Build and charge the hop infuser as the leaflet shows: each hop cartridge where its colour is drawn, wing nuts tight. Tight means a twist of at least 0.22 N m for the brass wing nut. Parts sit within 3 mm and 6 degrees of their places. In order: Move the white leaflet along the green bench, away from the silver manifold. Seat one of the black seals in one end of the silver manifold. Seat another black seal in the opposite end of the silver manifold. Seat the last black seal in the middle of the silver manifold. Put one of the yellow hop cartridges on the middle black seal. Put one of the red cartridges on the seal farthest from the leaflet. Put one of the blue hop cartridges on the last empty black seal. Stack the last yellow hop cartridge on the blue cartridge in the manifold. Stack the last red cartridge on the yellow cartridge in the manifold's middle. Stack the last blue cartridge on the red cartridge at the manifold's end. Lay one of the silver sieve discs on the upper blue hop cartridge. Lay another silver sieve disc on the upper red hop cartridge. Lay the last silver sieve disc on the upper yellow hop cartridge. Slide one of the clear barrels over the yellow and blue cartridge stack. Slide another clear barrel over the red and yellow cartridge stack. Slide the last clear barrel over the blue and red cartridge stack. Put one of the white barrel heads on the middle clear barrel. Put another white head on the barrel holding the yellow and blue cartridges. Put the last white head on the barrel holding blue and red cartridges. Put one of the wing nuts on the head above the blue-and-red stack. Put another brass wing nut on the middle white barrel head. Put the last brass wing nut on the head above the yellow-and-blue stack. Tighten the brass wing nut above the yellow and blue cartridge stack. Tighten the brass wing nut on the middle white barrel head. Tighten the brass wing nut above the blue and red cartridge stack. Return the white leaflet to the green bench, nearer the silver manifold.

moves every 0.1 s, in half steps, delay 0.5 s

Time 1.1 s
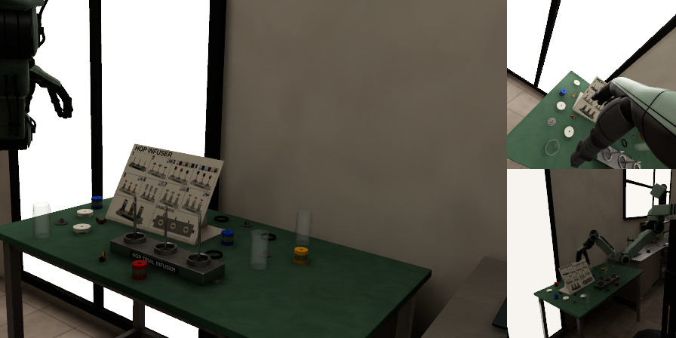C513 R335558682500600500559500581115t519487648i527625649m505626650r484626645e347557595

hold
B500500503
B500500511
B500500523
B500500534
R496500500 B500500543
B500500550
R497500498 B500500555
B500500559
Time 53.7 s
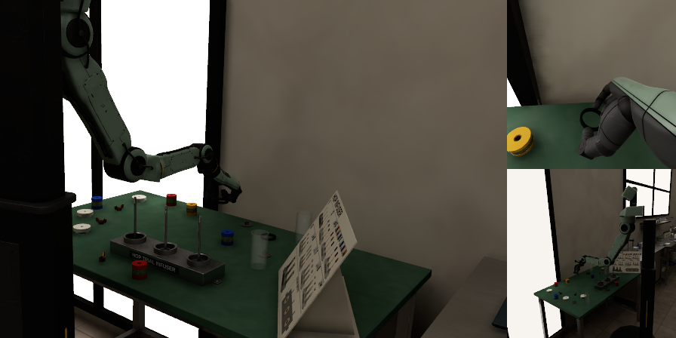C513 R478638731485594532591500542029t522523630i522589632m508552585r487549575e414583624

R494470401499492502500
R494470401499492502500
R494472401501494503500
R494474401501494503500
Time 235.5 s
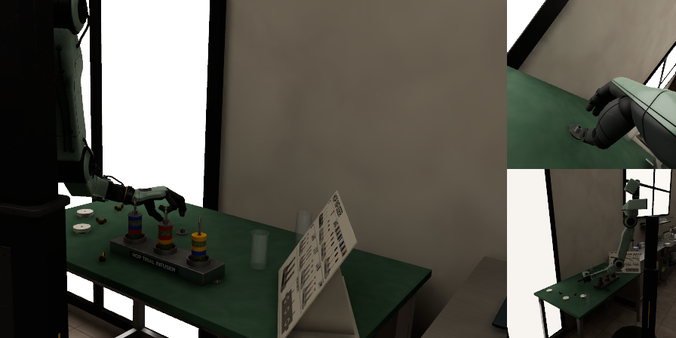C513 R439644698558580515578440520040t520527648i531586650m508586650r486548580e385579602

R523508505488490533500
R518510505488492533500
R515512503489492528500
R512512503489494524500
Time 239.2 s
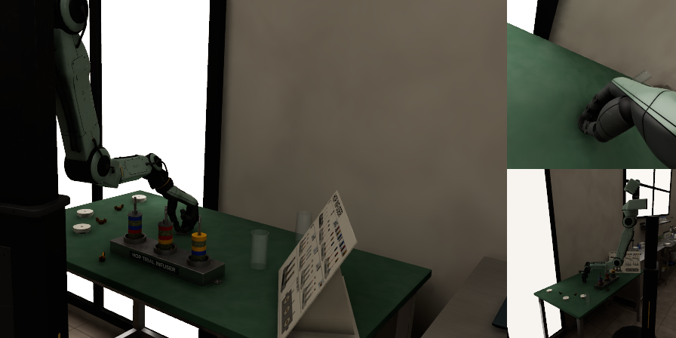C513 R446654700501600500592499540004t519541648i531563650m507565650r486548574e394578603

R500476500
hold
R500500500r500502499
hold
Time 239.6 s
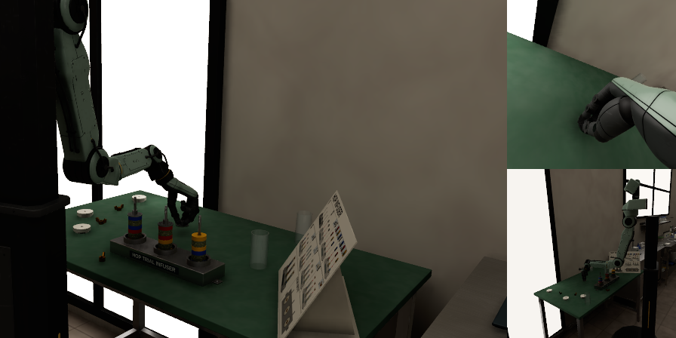C513 R446645700501600501592499540004t519541648i531563650m508565650r486550570e394579602

R500498500
R502488497500498500500
R504476491500494500500
R506462473500490500500
R511450453500484500500
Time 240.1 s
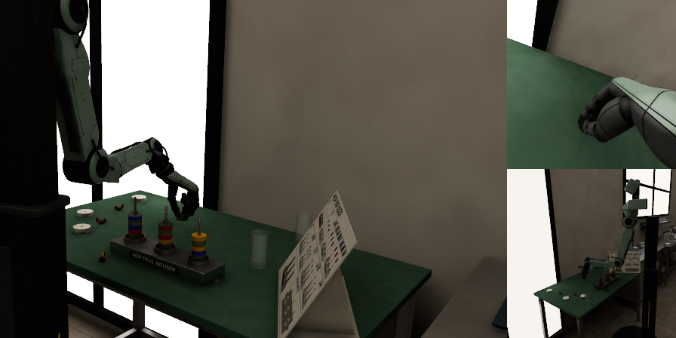C513 R446641700500600500592500540004t519541648i531563650m508565650r486551567e394579602

R519444434502480501500
R522444421500478500500
R523448415501478498500
R523454412500478500500
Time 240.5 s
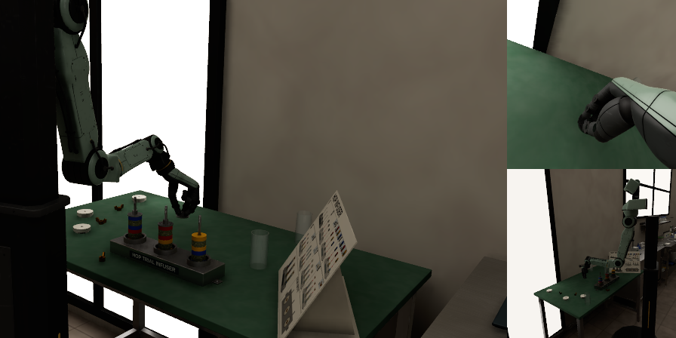C513 R447637698500600500590500543004t519541648i531563650m508565650r486552567e394579600

R523458412500478500500
R526458412500478500500
R525460409498478499500
R525464409498478499500
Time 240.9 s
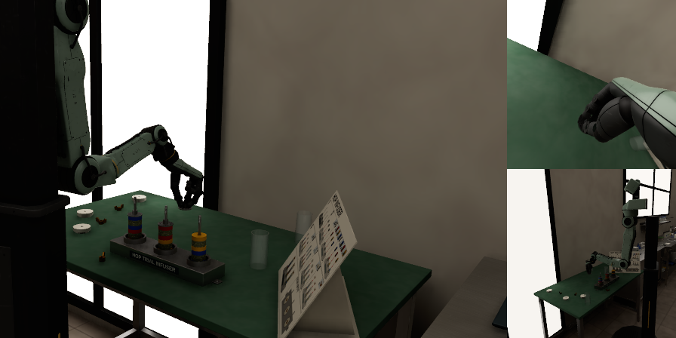C513 R451625683500600501583499556004t519541648i531563650m508565650r486552567e391582587

R524468411500478500500
R525470414500480500500
R524472418497480501500
R524474418497480501500
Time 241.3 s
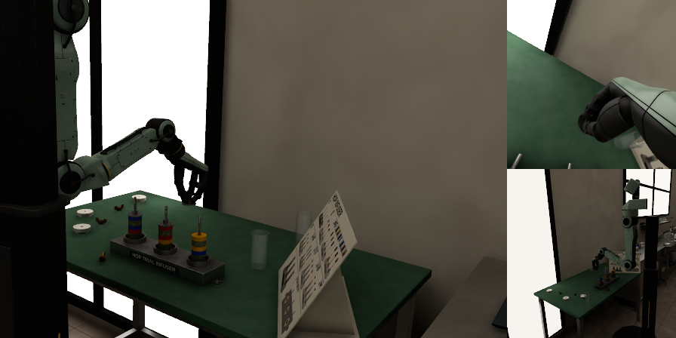C513 R457614660501600502570498571004t519541648i531563650m508565650r486552567e383582574

R524478418497480501500
R525482416499482502500
R524488418499482502500
R522498424497482501500
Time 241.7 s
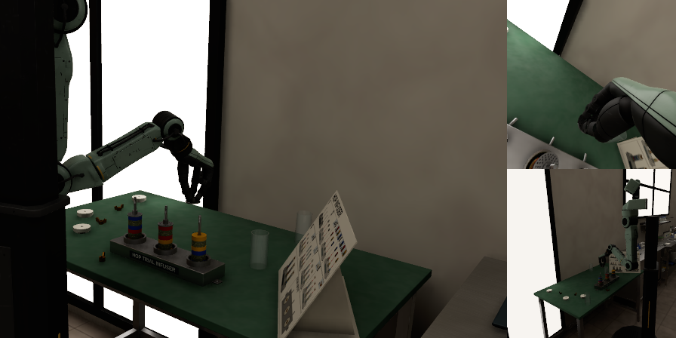C513 R461608643501600503559497581004t519541648i531563650m508565650r486552567e379582572

R519508436497486501500
R512518463499490502500
R504520486
R501514498t502511497
